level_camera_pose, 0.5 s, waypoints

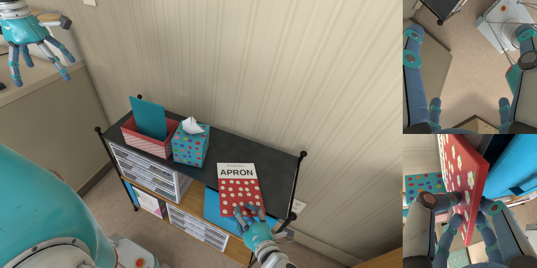R 146 612 267, -24 37 90, -62 66 -43, 20, tips 0 -22 123, 8 0 124, 0 11 123, -22 0 123. L -398 257 486, 0 100 0, 89 0 -45, 126, tips 0 73 123, 73 0 123, 0 -73 123, -73 0 123. Camera 1359, 2 71 71, 100 -2 0
R536653317476537590438566457020t500500500i500500500m500500500r500500500 L401564372500600500589500455126t500500500i500500500m500500500r500500500

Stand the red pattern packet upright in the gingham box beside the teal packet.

R536653317476537590439566457000t500515493i479500486m500478487r521500490
